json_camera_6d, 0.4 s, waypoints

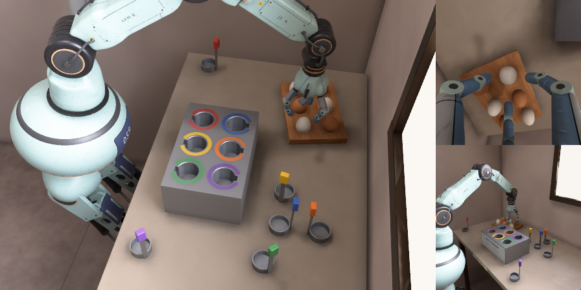R 251 -99 1407, 0 66 75, -61 -59 52, 67, tips 0 -41 146, 36 21 147, -36 21 146. Base. Camera 1088, -1 -66 -75
{"arm": {"position": [0.251, -0.099, 1.407], "rotation": [-0.789, 0.462, -0.405, -0.614, -0.593, 0.521], "gripper": 0.067, "thumb": [0.000, -0.041, 0.146], "index": [0.036, 0.021, 0.147], "middle": [-0.036, 0.021, 0.146]}, "base": [0.000, 0.000, 0.000]}

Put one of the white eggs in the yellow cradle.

{"arm": {"position": [0.252, -0.086, 1.422], "rotation": [-0.790, 0.462, -0.404, -0.614, -0.593, 0.522], "gripper": 0.058, "thumb": [0.000, -0.036, 0.146], "index": [0.031, 0.018, 0.147], "middle": [-0.031, 0.018, 0.147]}, "base": [0.000, 0.000, 0.000]}
